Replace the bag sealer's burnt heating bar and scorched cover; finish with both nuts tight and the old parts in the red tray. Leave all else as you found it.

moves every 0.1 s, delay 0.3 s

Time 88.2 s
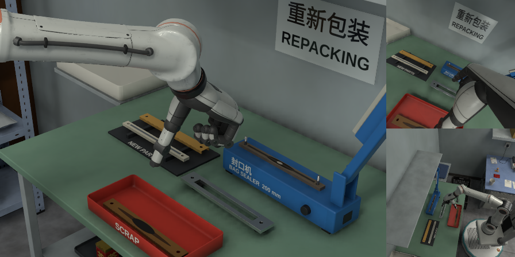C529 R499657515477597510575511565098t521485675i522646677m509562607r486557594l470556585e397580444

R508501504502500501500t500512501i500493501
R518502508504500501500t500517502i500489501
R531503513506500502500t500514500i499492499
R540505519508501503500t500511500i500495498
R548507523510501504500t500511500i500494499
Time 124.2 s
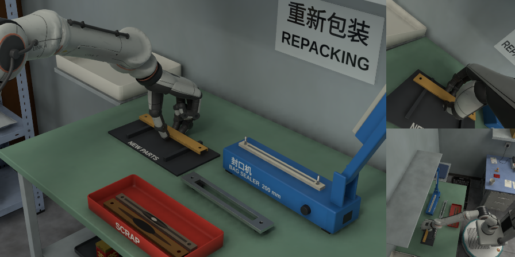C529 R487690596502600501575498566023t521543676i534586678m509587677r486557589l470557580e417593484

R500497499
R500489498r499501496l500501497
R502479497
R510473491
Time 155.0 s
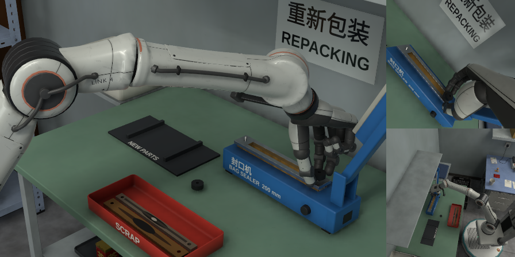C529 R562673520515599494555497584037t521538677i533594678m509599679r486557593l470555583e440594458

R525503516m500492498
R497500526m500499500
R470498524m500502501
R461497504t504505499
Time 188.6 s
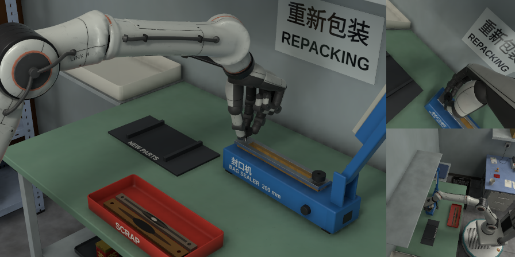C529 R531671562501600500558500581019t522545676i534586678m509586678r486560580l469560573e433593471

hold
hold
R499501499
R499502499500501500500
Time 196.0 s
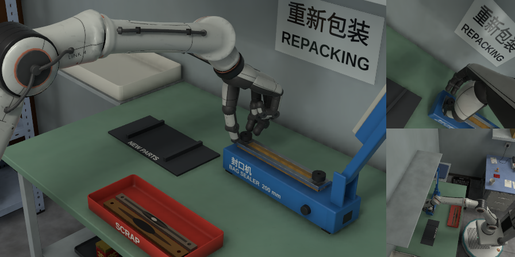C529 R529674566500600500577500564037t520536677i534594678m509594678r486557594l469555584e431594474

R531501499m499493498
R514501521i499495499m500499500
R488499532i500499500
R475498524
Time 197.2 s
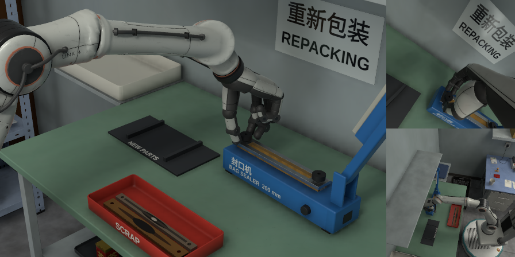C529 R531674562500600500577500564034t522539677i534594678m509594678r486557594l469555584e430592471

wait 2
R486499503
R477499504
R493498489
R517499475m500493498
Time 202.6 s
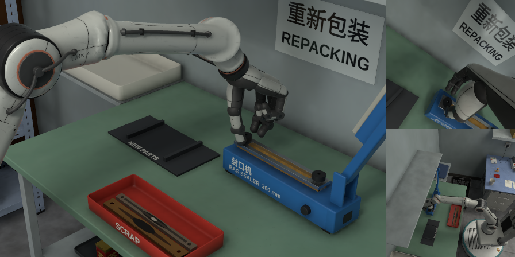C529 R531674566499600500577501564041t515532677i534594678m509594678r486557594l469555584e432595474

R508499487501486501500t499499500
hold
Rt499499500
hold
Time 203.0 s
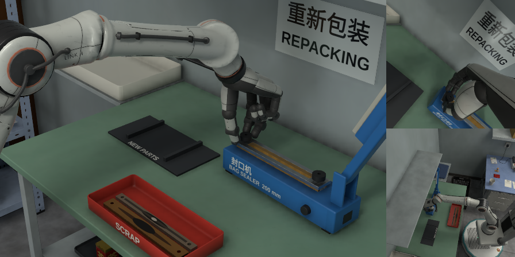C529 R530674562501600499566500575033t522540676i534594678m509594678r486557594l469555584e431593471

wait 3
Rt500504500i500496500m500496500
hold
Rt500504500i500495500m500496500
Rt500504500i500501500m500495500
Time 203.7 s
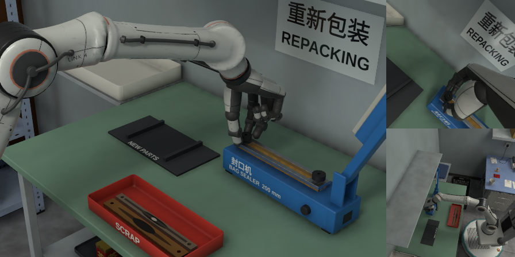C529 R531674561500600500564500576034t521539676i534594678m509594678r486557594l469555584e432593471

Ri500501500
Rt500504500m500501500
Rt500504500m500501500
Rt500501499i500498499m500498499
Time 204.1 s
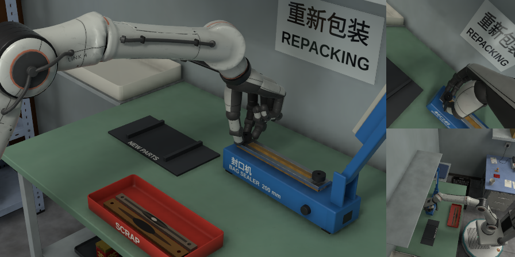C529 R531674561500600500564500576026t522543676i534591678m509589678r486557594l469555584e432593471

Rt500507498i499495499m500493498r499501497l501501498
Rt501512496i499492498m500491497r500500496l501501496
R500499499500503499500t501513496r500500496
R500499499500513500500t501515496i499494499m499491497r500500496l501501496
R499499499500521500500r500500496l501501497
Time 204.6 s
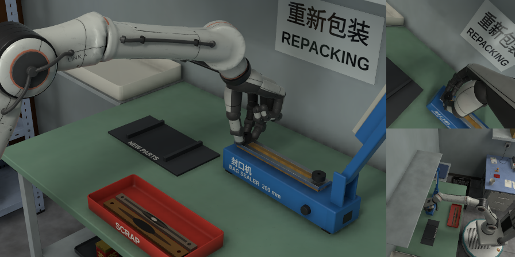C529 R531674561500600500564500576021t521546676i533589678m509588678r486557592l470556583e432593471

R500499499499524499500t503516495i499494498m499490496r500501496l501501497
R500499499499521499500r500501496l500501497
R500499499500511499500t505517495i498493498r500501496l500501497
Rt506518494i498493498m500490496r499501496l500501497
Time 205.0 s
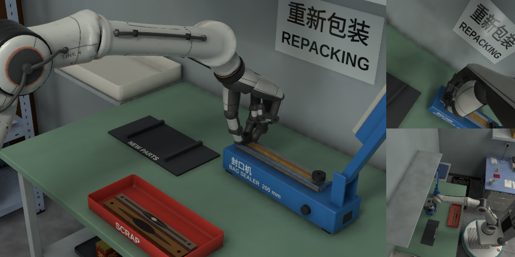C529 R530674561499600501582500557019t519547676i534588678m508588678r486557586l470557578e429592472

Rt507521493i498492497m500489495r499501497l500501497
Rt507522493i498491497r499501497
Rt504513496i499494498m500493497r500501499l500500499
Rt501502500i500499500m500499500r500500501l500499501
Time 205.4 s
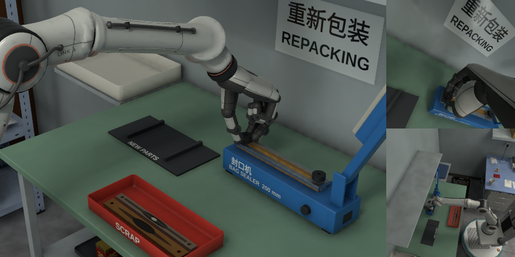C529 R530674561500600501587500549019t519548676i534588677m508587678r486558582l470558574e428592472

Rt500499500i500501500m500501500
Rt500499500i500502500m500502500
R500499499t500499500i500502500m500502500
R500499499t500498500i500503500m500503500
Rt501494500i499505500m500505500r500499503l501500502
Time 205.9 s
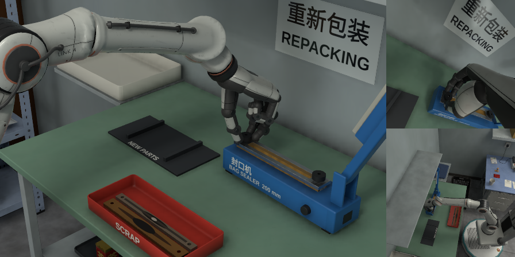C529 R530674561500600501587500549022t518546676i534590677m509588678r486558582l469558574e428592472

Rt502494500i499503500
Rt502495500m500503500r500499508l501498507
hold
R499499499500496500500t501499500r500499505l500500504
R499499499500487500500r500500503l500500502
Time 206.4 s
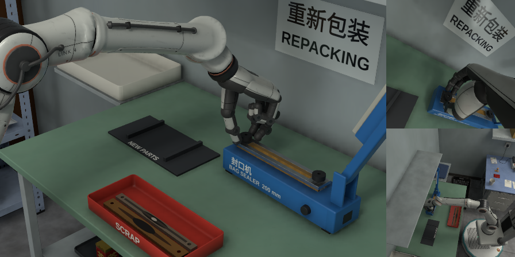C529 R531674561500600501587500549032t519540676i534594677m509593678r486557584l469558576e428592472

R499499499500479500500r500500503l500500503
R500499499500476501500l500500502
R500499499501480501500l501499502
R500499500501489501500
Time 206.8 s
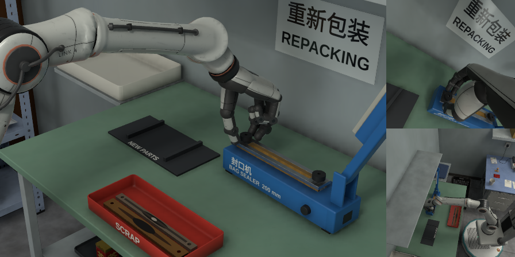C529 R530674561500600500583500556035t521538676i533594677m509595678r486556591l469557582e429592472

R500499500501497500500
hold
hold
hold
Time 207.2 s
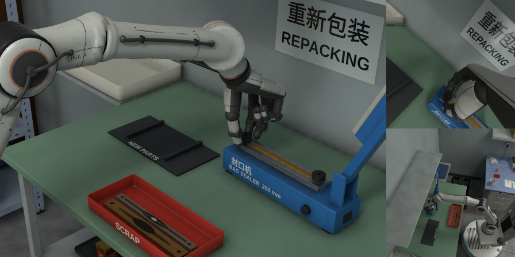C529 R531674561500600500564500577035t521538676i533594677m509595678r486557593l470556584e432593471

hold
hold
R499487499t501494500i500506500m500506500
R498476498t501489500i500512500m500512500
R494467494503502497500t500489500i500512500m500512500
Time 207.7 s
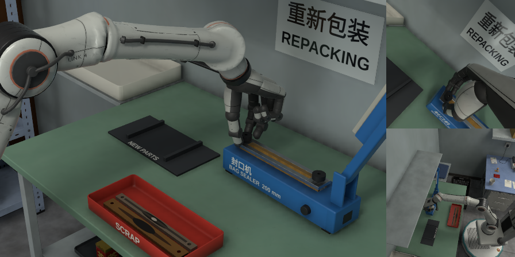C529 R531674561500600500564500577035t521538676i533594677m509595678r486557593l470555585e432593471

R489467490506504494500m500507500
R483466486509506491500
R479470483510508489500
R478473483510508489500
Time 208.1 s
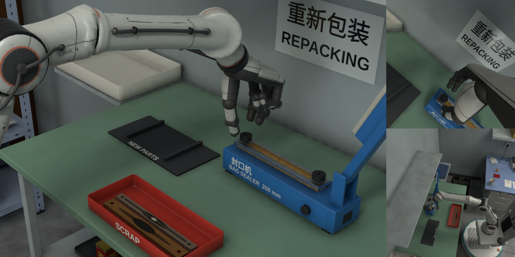C529 R529664560503600503566495575058t521527676i533606677m509607678r486557593l470555585e429591468

R481477485509507490500
R487483488507505493500
R491489492504503496500
R495494496
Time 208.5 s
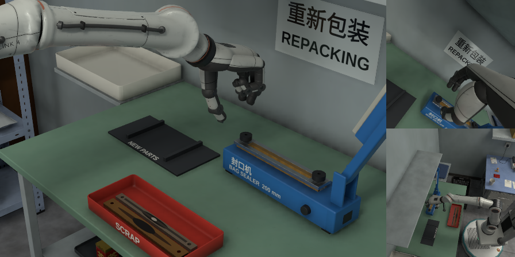C529 R522651554520596517571473565060t521526676i533608677m509607678r486557593l470555585e411582455

R498498499500501500500
hold
hold
hold
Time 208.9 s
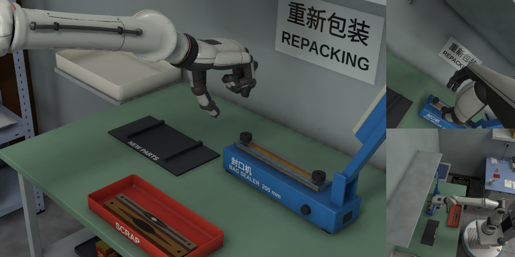C529 R519646551526594522572466560060t521526676i533608677m509607678r486557593l470555585e402580449

hold
hold
hold
hold
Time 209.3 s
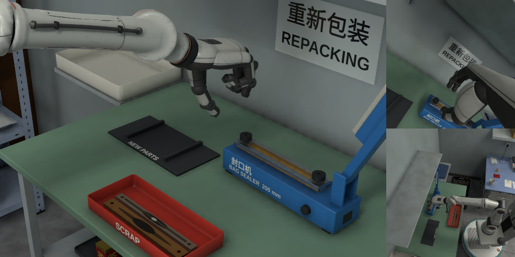C529 R519646551526594522573466560060t521526676i533608677m509607678r486557593l470555585e402580449

hold
hold
hold
hold
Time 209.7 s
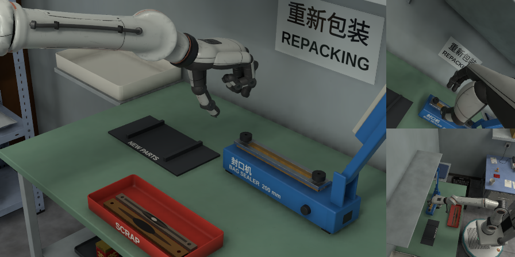C529 R519646551526594522573466560060t521526676i533608677m509607678r486557593l470555585e402580449

done
